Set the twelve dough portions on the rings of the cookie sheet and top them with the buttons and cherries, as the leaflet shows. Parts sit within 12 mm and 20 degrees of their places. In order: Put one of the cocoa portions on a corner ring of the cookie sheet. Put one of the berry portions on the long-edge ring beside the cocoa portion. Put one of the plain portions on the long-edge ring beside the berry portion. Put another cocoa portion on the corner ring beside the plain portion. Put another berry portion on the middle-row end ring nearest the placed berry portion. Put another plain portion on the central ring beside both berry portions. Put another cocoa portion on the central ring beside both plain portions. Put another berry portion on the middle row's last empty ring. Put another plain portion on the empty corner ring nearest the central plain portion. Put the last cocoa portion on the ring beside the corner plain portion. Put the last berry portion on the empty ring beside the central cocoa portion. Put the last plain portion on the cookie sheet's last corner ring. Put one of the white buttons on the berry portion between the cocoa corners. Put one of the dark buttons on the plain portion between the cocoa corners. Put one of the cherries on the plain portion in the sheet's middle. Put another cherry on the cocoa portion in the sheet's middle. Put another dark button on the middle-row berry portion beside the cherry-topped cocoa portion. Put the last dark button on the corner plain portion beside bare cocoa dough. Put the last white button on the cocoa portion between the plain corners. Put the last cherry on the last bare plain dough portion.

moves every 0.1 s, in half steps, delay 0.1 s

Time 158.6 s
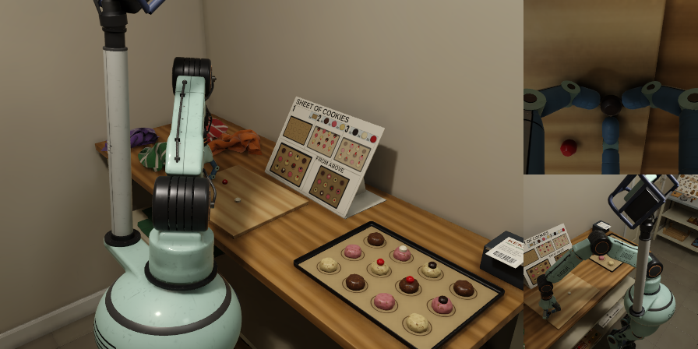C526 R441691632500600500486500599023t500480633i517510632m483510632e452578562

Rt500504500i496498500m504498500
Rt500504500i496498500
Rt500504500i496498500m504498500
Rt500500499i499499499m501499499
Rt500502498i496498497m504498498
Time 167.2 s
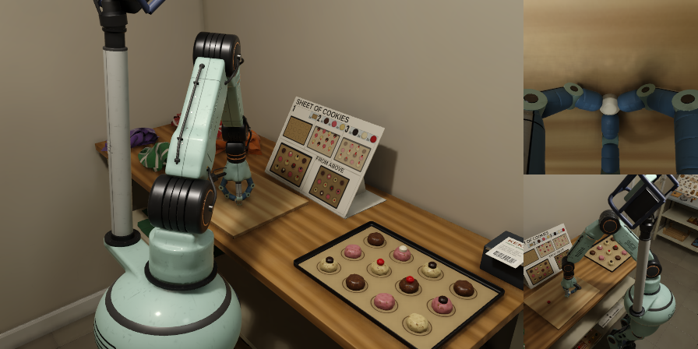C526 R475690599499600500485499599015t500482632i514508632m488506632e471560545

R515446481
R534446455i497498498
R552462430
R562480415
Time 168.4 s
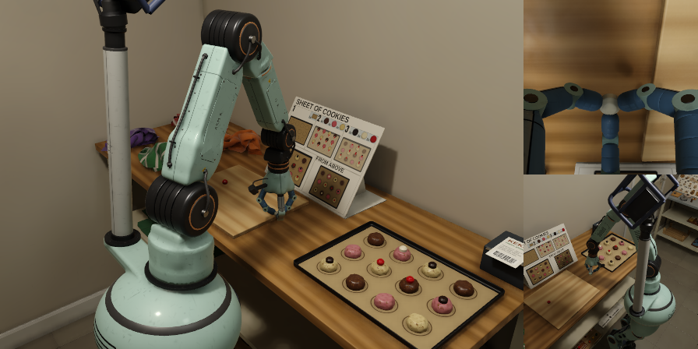C526 R511679552499600501485499599015t500482632i514508632m488506632e483543514

R566502413
R566500413
R566500413
R565500415
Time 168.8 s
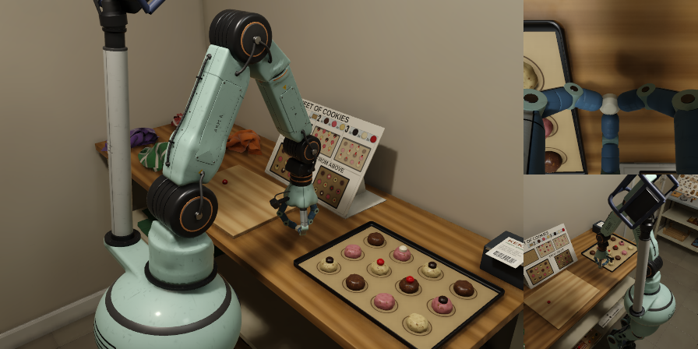C526 R525679533499600501485499599015t500482632i514508632m488506632e489542507

R566502413
R567502411i496497497
R569502412498500499500
R568502414
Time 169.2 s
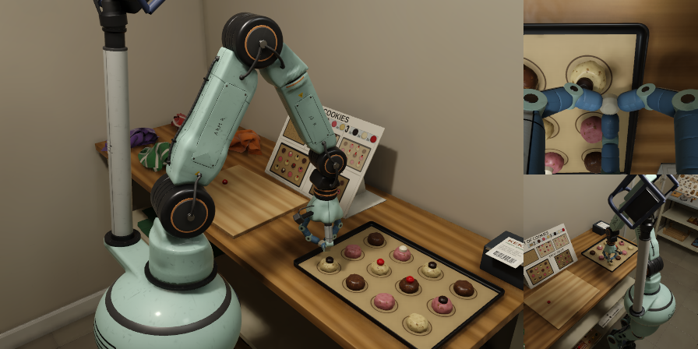C526 R539680514499600501485499599015t500482632i514508632m488506632e495544500

R568506414
R560518423
R553530433
R533538456
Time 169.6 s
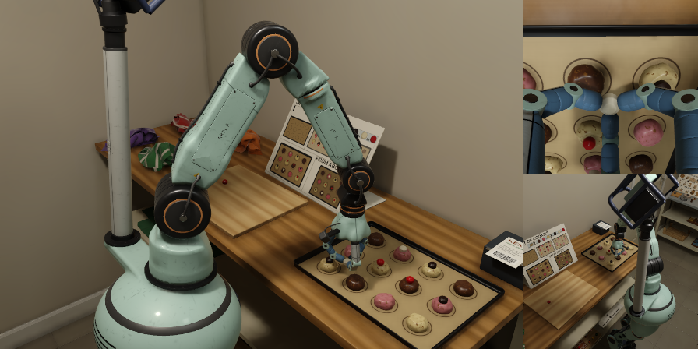C526 R553684496499600500485499599015t500482632i514508632m488506632e505548494

R515540481
R504526497
hold
hold
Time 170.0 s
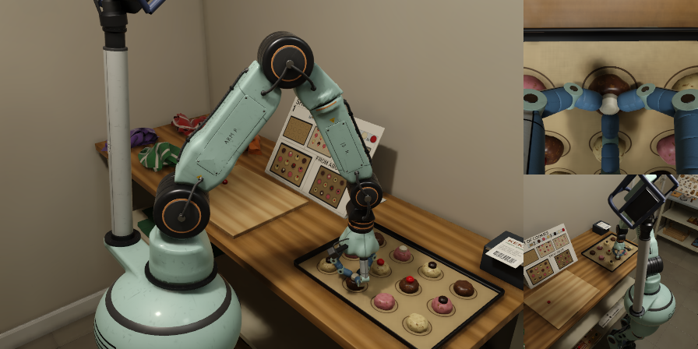C526 R554688495500600500485500599015t500482632i514508632m488506632e510551493

hold
R500502500t500501500i498499499m502499499
Rt500499500i499500500m501500500
Rt500498500i502501500m498501500
R500498500t500496500i504502500m496502500
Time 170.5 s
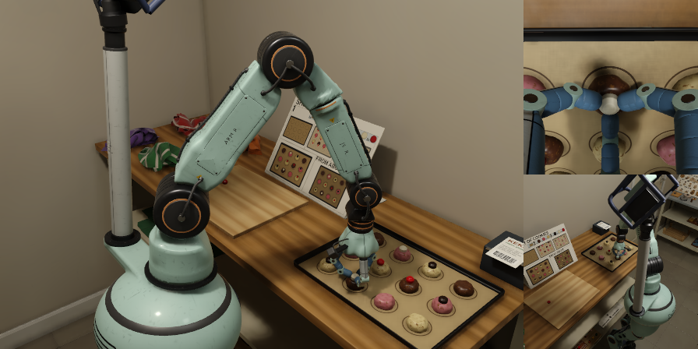C526 R554689495500600500485500599016t500481632i514508632m488506632e510551493

R500486500t500490500i509505500m488507500
R498472504t500492500i508505500m489507500
R480462521t500496500m492505500
R456460542
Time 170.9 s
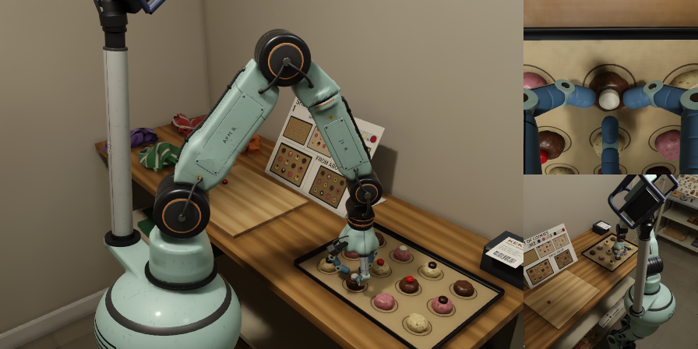C526 R553684495500600500485500599036t500473632i522512632m478512632e505548494

R440474560
R431490572
R427498579
R429498580
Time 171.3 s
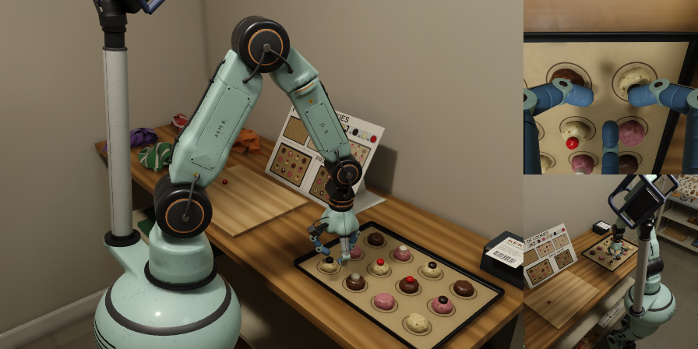C526 R538680511500600499485501599038t500473632i524513632m476513632e494543499

R433498582
R433500584
R436500588
R439500587
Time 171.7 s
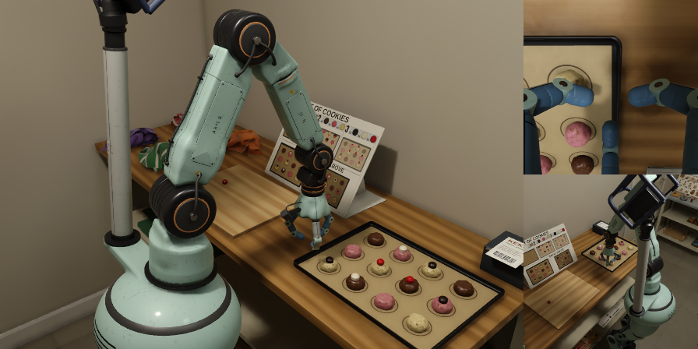C526 R523679529501600499485501599038t500473632i524513632m476513632e487542505

R439500590
R441502591
R443502592
R446500591
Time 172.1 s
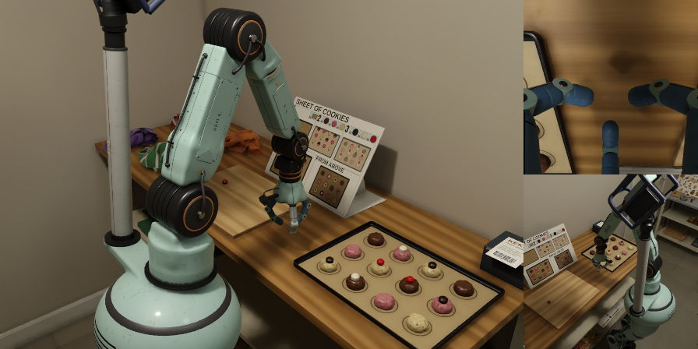C526 R510679549500600500485500599038t500473632i524513632m476513632e483543513

R446500591
R446500594
R447502596
R448502595
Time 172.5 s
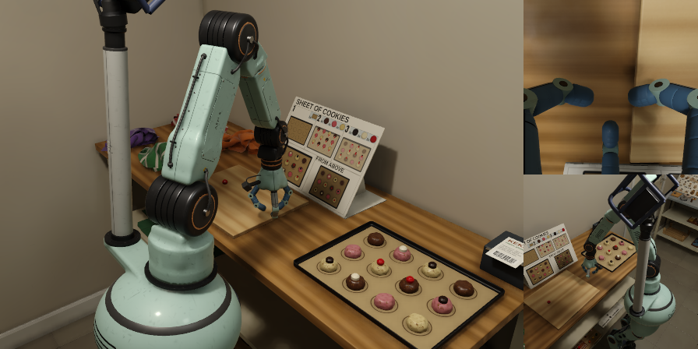C526 R500679567500600500485500599038t500473632i524513632m476513632e479546523

R448500595
R449500593
R449502593500500500500
R448500595
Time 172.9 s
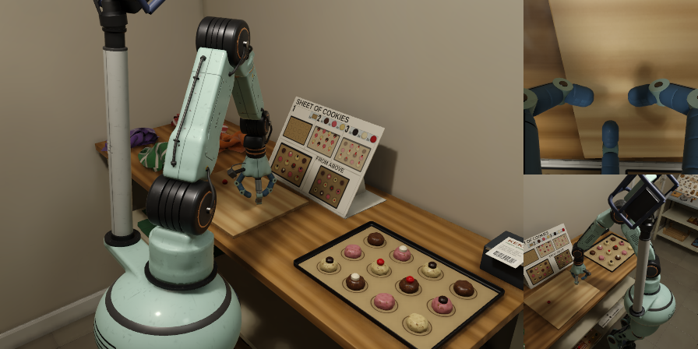C526 R488679587500600500485500599038t500473632i524513632m476513632e475551534

R447500596
R446500594
R446502594
R446504594
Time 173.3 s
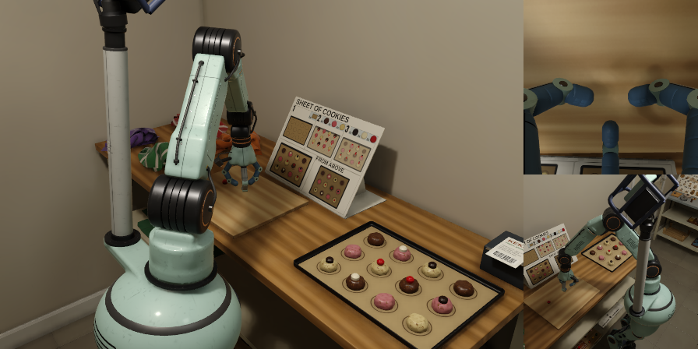C526 R476679608500600499485501599038t500473632i524513632m476513632e469560546

R447508589
R447512585
R455520569
R470526547
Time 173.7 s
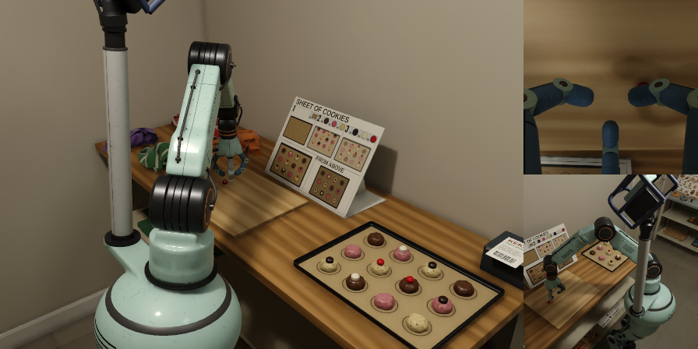C526 R464682628500600499485501599038t500473632i524513632m476513632e463571557

R485520524
R495506509
hold
hold
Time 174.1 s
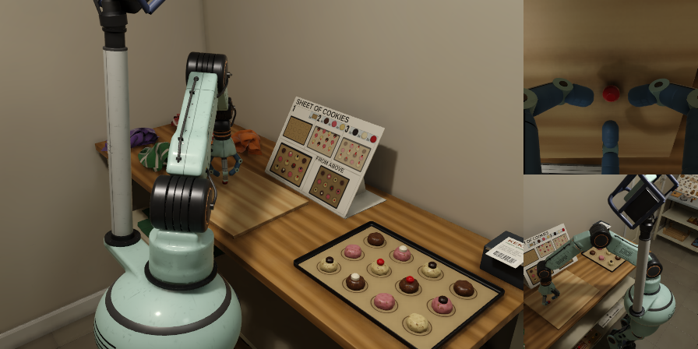C526 R462684631500600500486500599038t500473632i524513632m476513632e462574559

R501518498t500506500i496498500m504498500
R501534498
R500532500m504498500
R500520500t500503500i496498500m504498500
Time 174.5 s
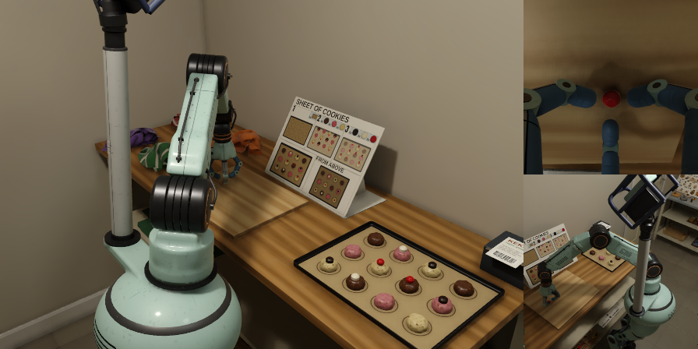C526 R462689631500600500485500599030t500478632i521512632m479512632e462577560

R500512500t500502500i496498500m504498500
Rt500502500m504498500
Rt500503500i496498500m504498500
Rt500503500i496498500m504498500
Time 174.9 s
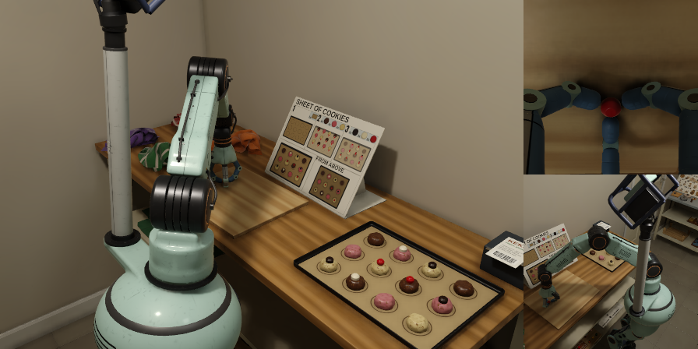C526 R462691631500600500485500599022t500481632i516510632m484509632e463578561

Rt500503500i496498500m504498500
Rt500504500i496498500m504498500
Rt500504500i499499500m501499500
Rt500500499i498499499m502499499
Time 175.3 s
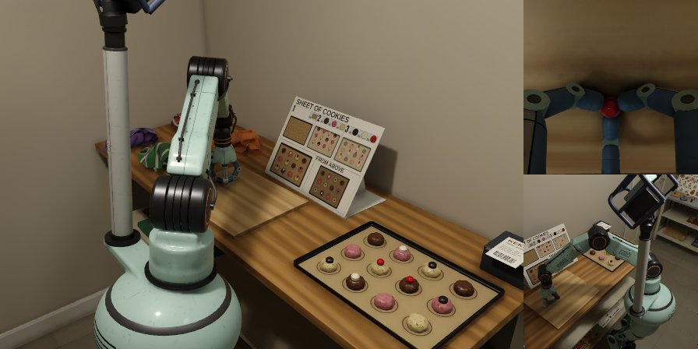C526 R462691631500600500485500599015t500484633i514508633m487508633e463577561

R501496498t500501498i496497497m504497497
R506470489
R514444478t500503498i495497497m505497497
R534444450
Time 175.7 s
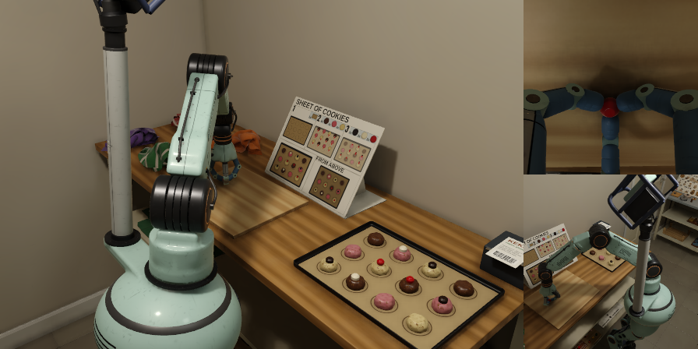C526 R463685629500600500485500599014t500484632i513507632m487507632e463572558

R553462424m504498498
R562480411i496498498
R566494408
R565500406
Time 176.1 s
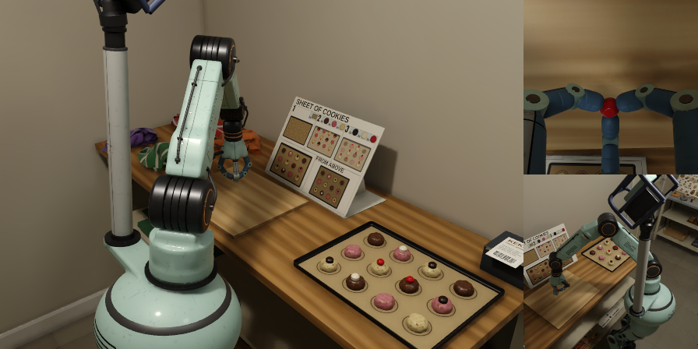C526 R476679611500600501485499599014t500484632i513507632m487507632e470560546

R564500408
R564500408
R564500408
R564500408
